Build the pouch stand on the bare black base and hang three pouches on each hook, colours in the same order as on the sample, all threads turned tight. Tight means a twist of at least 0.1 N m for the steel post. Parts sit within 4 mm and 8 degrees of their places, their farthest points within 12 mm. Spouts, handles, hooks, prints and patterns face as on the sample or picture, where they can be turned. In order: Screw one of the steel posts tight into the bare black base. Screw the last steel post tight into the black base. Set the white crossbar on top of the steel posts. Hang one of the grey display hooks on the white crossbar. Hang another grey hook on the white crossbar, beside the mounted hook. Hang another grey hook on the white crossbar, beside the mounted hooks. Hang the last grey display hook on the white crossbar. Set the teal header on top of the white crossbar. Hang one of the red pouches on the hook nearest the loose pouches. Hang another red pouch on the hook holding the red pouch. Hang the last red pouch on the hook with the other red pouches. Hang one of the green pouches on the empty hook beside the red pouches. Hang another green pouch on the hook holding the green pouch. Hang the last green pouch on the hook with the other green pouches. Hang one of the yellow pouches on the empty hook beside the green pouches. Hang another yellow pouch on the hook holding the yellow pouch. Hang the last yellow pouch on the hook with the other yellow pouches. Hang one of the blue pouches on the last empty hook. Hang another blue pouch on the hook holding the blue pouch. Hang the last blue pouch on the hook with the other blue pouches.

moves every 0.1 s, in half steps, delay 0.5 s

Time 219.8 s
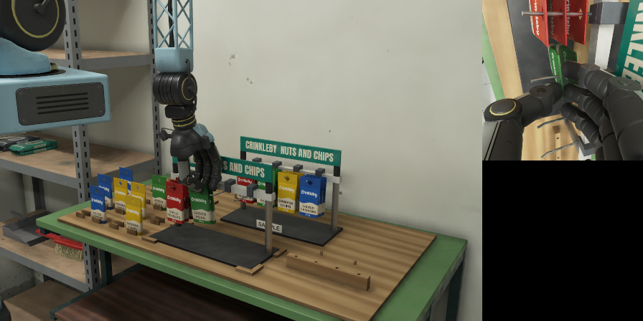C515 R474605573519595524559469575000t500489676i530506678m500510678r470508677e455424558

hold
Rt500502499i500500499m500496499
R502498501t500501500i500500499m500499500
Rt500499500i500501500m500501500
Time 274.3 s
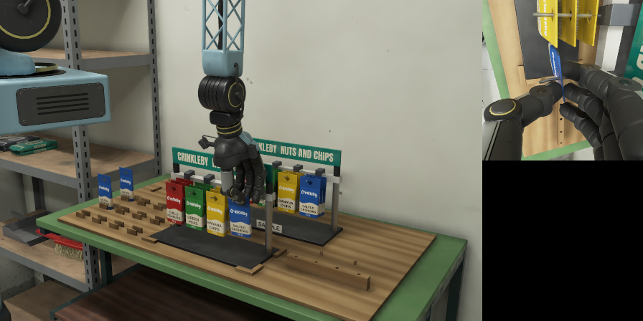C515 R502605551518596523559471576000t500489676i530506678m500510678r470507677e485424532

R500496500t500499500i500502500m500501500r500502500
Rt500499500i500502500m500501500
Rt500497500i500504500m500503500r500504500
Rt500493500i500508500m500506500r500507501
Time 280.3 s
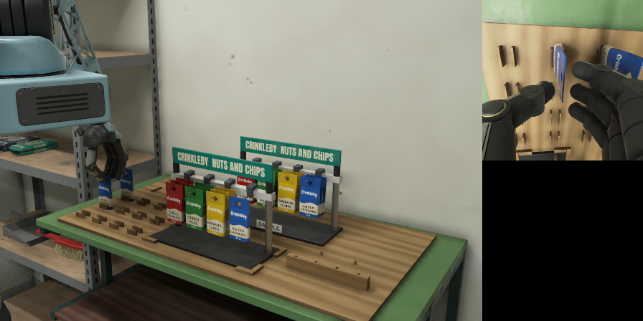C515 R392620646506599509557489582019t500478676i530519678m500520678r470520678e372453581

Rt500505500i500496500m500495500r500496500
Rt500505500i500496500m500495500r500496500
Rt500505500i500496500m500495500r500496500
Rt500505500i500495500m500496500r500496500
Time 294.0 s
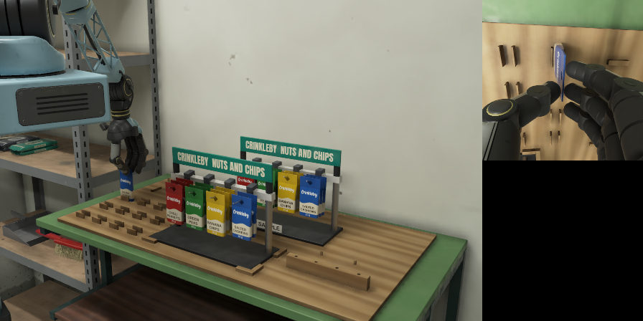C515 R405620665506599509557490582001t500487676i530511678m500511678r470512678e382463587

Rm500496499r500499500
R501496498i500498500
R500474497
R503452492i500499500m500495498
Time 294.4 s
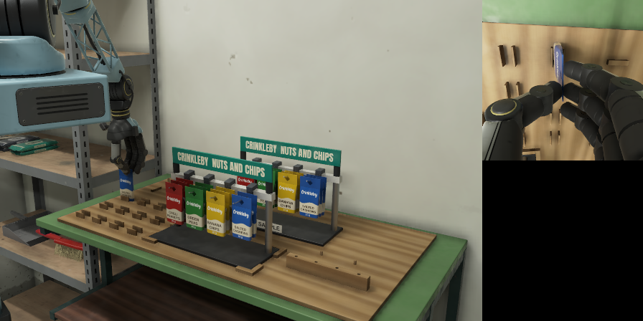C515 R405620665506599509557490582000t500488676i530509678m500510678r470509677e382463587

R514454463501500498500
R526470433
R534480414501500498500
R539482407501502498500
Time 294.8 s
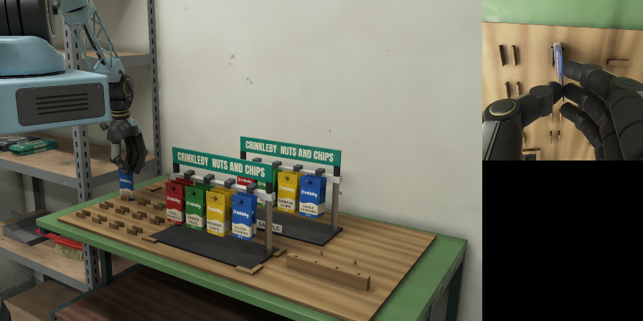C515 R405618665506599509557489582000t500489675i530508678m500510678r470508677e382461586

R540484403501502498500
R540484403501502498500
R540486403502502497500
R538486405
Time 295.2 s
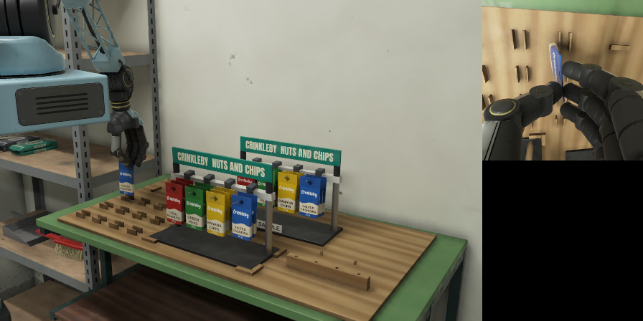C515 R410610653507599510557488581000t500489675i530508678m500510678r470508677e384448582

R538484405501500498500
R538484405501500498500
R540484403501502498500
R540484403501502498500
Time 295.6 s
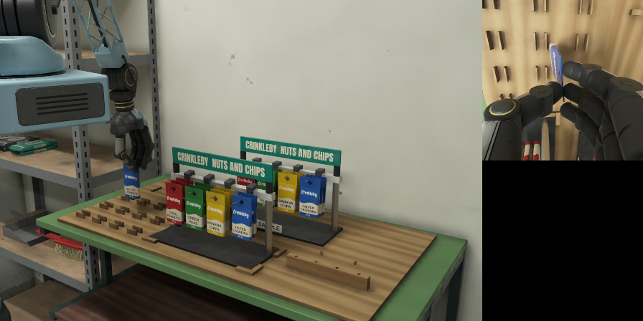C515 R419607632509599513558485580000t500489675i530508678m500510678r470508677e393435577

R538484405501502498500
R538486405501500498500
R540486403501500498500
R540484403503502500500
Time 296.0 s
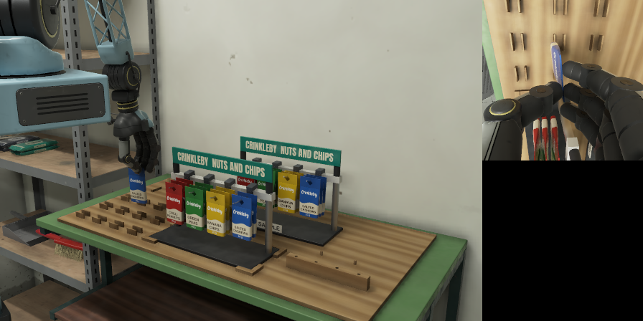C515 R427604611510598514558482580000t500489675i530508678m500510678r470508677e405425572

R538486405503502500500
R543486405501502498500e579484465
R549490410501502498500e583492466
R559494414501502498500e586498465
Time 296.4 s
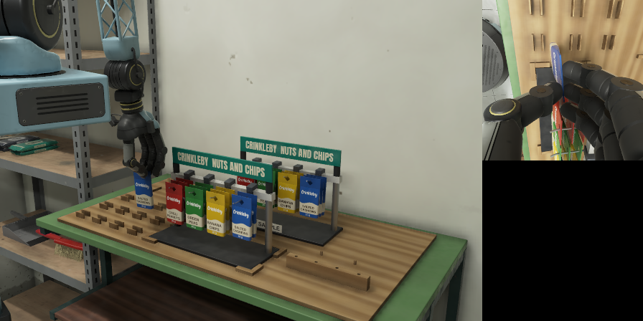C515 R435600590512598516558480579000t500489675i530508678m500510678r470508677e420418565

R569502421501500498500e590506463
R577506430504500498500e594512461
R583512442e595516460
R589516448501502498500e592518457
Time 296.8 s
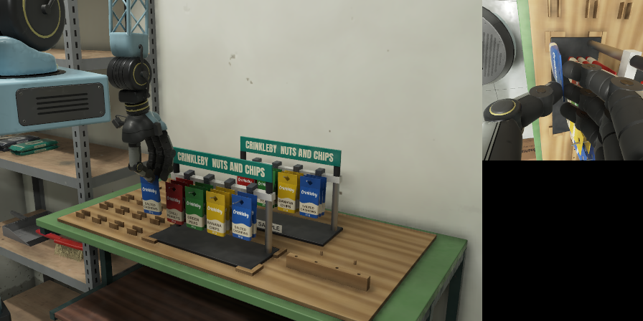C515 R446597568514597518559477578000t500489675i530508678m500510678r470508677e438415558

R592518450502502497500
R591516452
R591516452502502497500
R590516453
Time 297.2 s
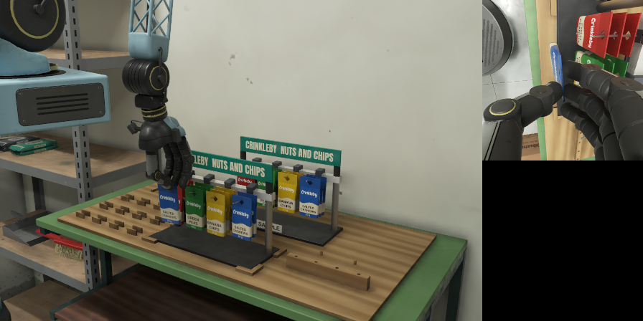C515 R461598555515597520558475577000t500489675i530508678m500510678r470508677e459417550

R578514460504502498500
R562512468
R536506481
R511502495
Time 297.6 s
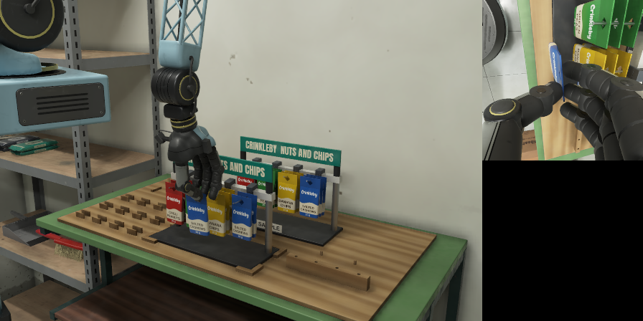C515 R480602544517596522559473576000t500489675i530508678m500510678r470508677e477421538

hold
hold
R511496515
R519494528
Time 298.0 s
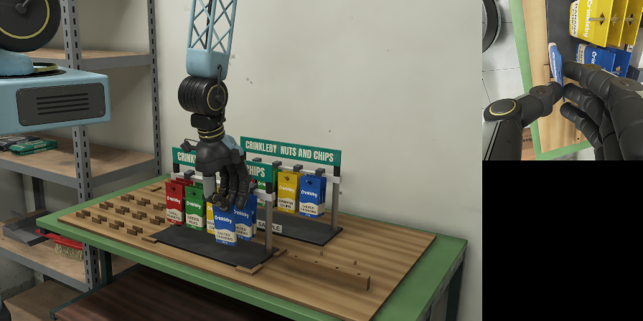C515 R494605537517596523559471575000t500489675i530508678m500510678r470508677e488424528

R518496533t500504499i500500501m500494498
R516498526
R515500520i500498499
R513502519
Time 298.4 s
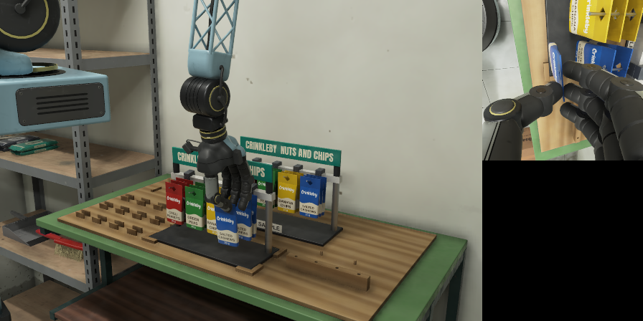C515 R495605539518596523559471575000t500489675i530508678m500510678r470508677e488424528

R513502519
R512500518
hold
Ri500501500m500494497
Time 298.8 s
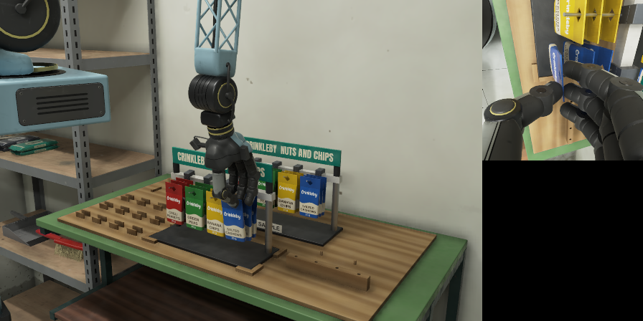C515 R498604545518596523559471575000t500489676i530508678m500510678r470508677e486423529

R500500500
hold
Ri500498500
hold
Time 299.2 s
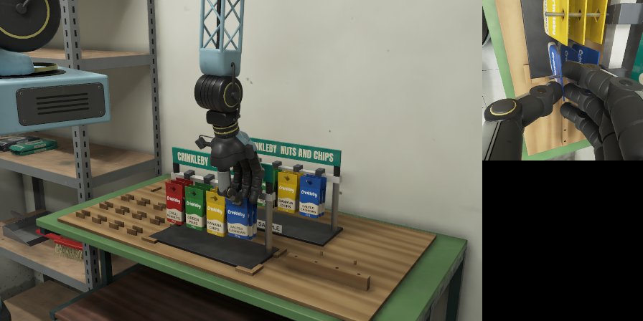C515 R501604548518596523559471575000t500489676i530507677m500510678r470508677e486423530

hold
hold
R502500501
R503500502t500503499i500500499m500495498
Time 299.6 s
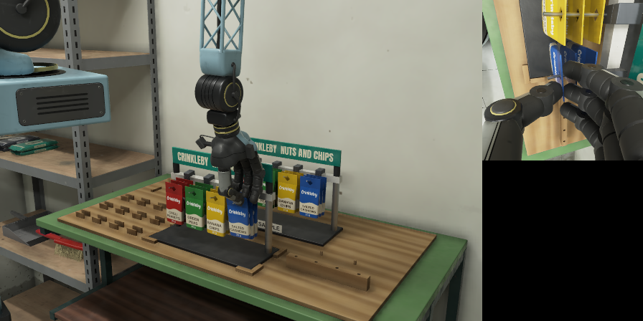C515 R501605548518596523559471575000t500489676i530508678m500510678r470508677e486423530

R503498502t500501500i500500499m500498500
Rt500499500i500501500m500501500
R500498500r500501500
R498496499t500499500i500501501r500502500
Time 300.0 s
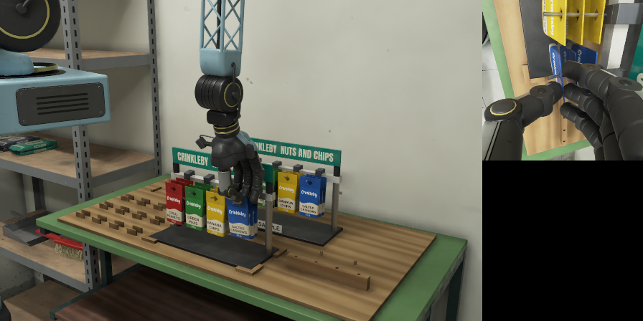C515 R501605548518596523559471575000t500489676i530507678m500510678r470508677e486423530

R498494499t500499499i500502500m500501499
R498492499t500497500i500503500m500503500r500503500
R498494499r500502500
Rt500498500i500503500m500501500
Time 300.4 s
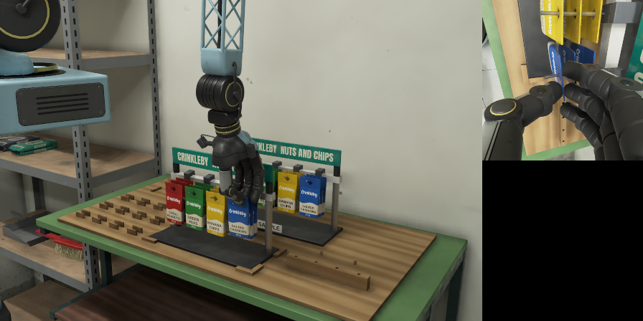C515 R501604549518596523559471575000t500488676i530508678m500512679r470508677e486423530

Ri500503500r500501501
Rr500501501
Rr500501501
Rr500501500
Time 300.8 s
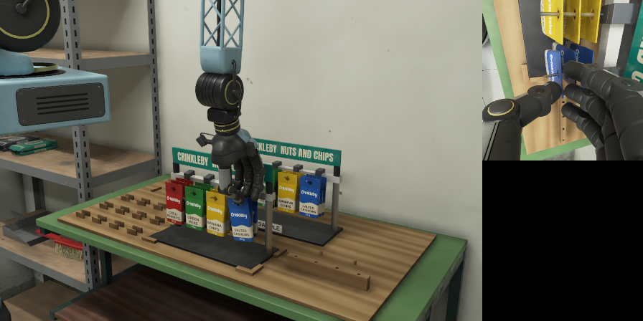C515 R501603549518596523559471575005t500486676i530510678m500514678r470511677e485422529

R500494497
R492476487
R481456479498496499500t500498500i500502500m500502500r500503500
R468452480497482498500t500494500i500506500m500505500r500506500
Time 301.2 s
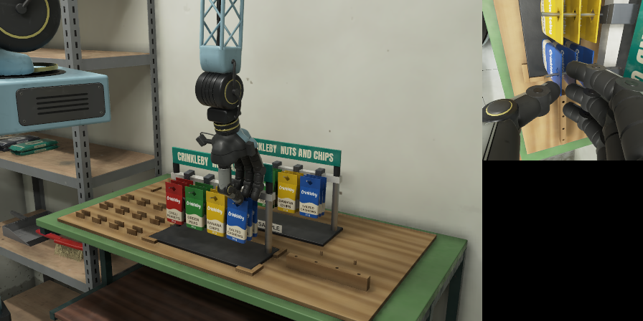C515 R501603549518596523559471575006t500485676i530513678m500514678r470512678e485422529

R460458487495470497500t500491500i500509500m500508500r500509500
R463466496492466497500t500489500i500511500m500510500r500511500
R466472503491466496500t500488500i500511500m500511500r500511500
R468474507491464496500t500488500i500512500m500512500r500512500
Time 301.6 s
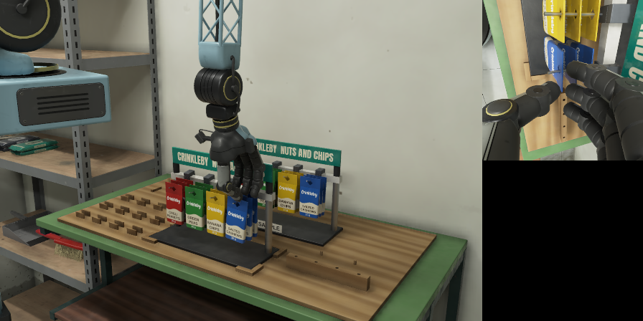C515 R499598546518596523558471576006t500485676i530513678m500514678r470513678e483417527

R470472508491464496500t500488500i500512500m500512500r500512500
R471474506491464496500t500488500i500512500m500512500r500512500
R471474506493464495500t500488500i500512500m500512500r500511500
R470474508493464495500t500488500i500511500m500512500r500511500
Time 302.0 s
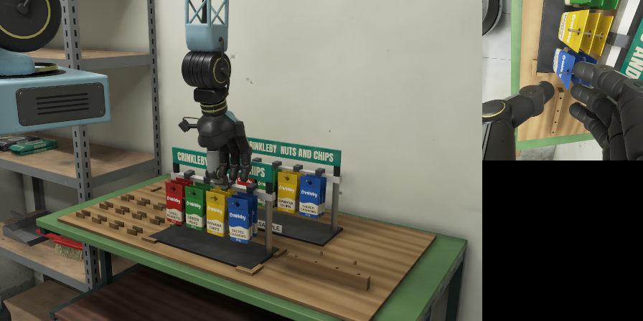C515 R490589545515596522534474590031t500472676i530526678m500526678r470526678e474408526

R471474506492464497500t500487500i500511500m500512500r500512500
R471476506491464496500t500487500i500512500m500512500r500512500
R471474506491464496500t500489500i500510500m500510500r500510500
R470474508492466497500
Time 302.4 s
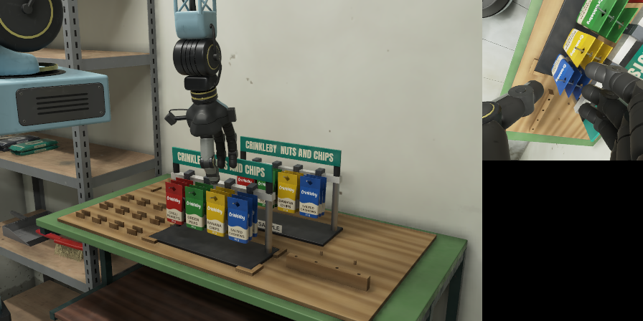C515 R485584546513597520511478597055t500460676i530539678m500539678r470539678e465403527

R470474508492466497500
R472474505492464494500
R471474506492464494500
R467474508492464497500
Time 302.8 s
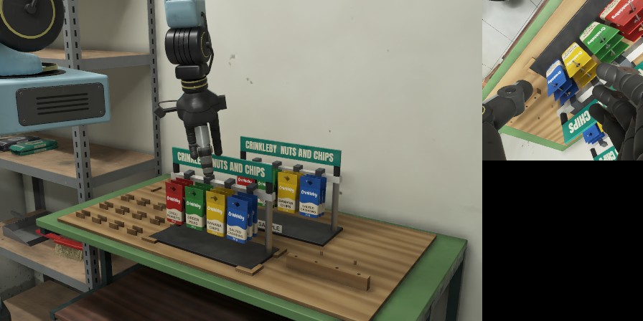C515 R478579548511598518483484597083t500446676i530552678m500553678r470552678e456397527

R468474507492464497500
R471474506492464497500
R470474508492466497500
R473476507493472495500
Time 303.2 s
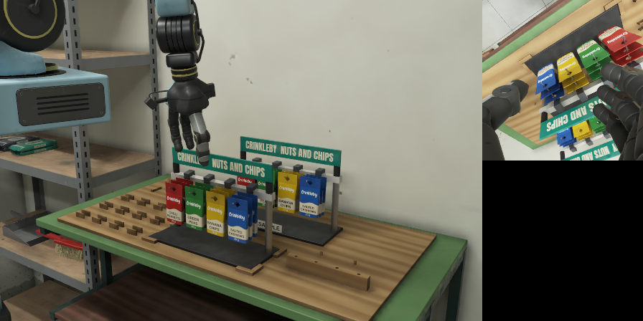C515 R472573549510598515457491590089t500443676i530555678m500555678r470555678e447392525

R479482505495478497500
R487490501497488500500
R497498500
R503502500500500500500
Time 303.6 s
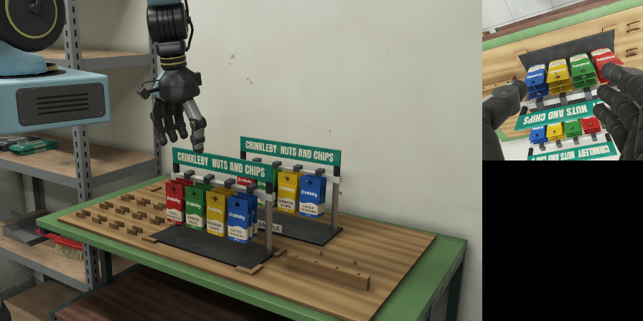C515 R465567551509599512434497575089t500443676i530555678m500555678r470555678e442387519

R500502500
hold
hold
hold
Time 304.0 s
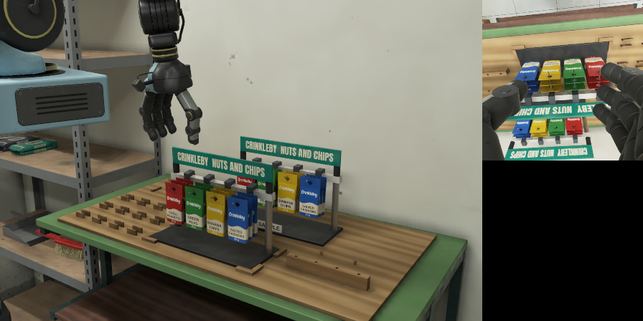C515 R462565551509599510427500568089t500443676i530555678m500555678r470555678e440385516

hold
hold
hold
hold
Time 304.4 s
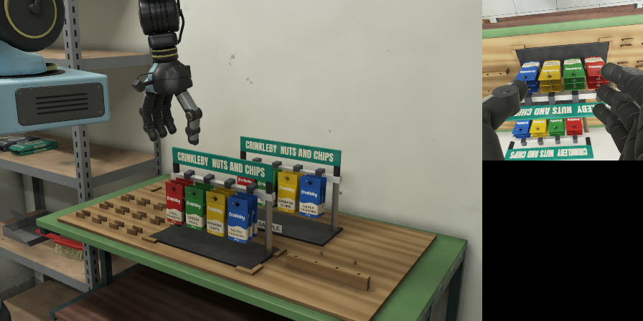C515 R462565551510599510427500568089t500443676i530555678m500555678r470555678e439386517

hold
hold
hold
hold
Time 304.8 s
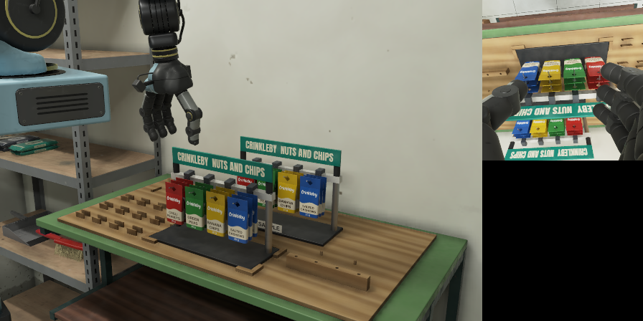C515 R462565551510599510427500568089t500443676i530555678m500555678r470555678e439386517

hold
hold
hold
hold
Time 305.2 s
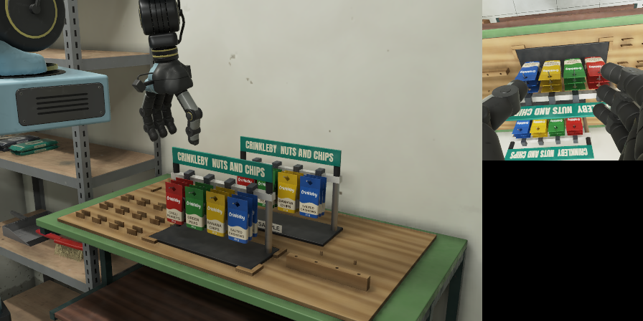C515 R462565551510599510427500568089t500443676i530555678m500555678r470555678e439386517

hold
hold
hold
hold
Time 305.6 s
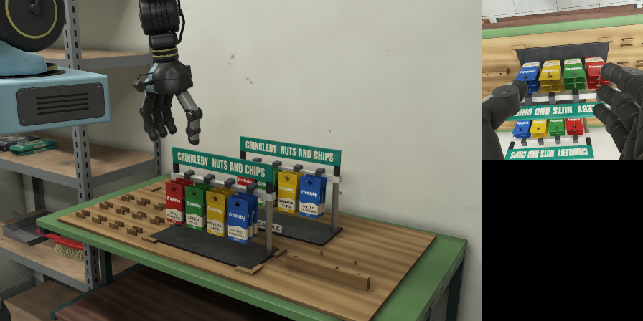C515 R462565551510599510427500568089t500443676i530555678m500555678r470555678e439386517

done
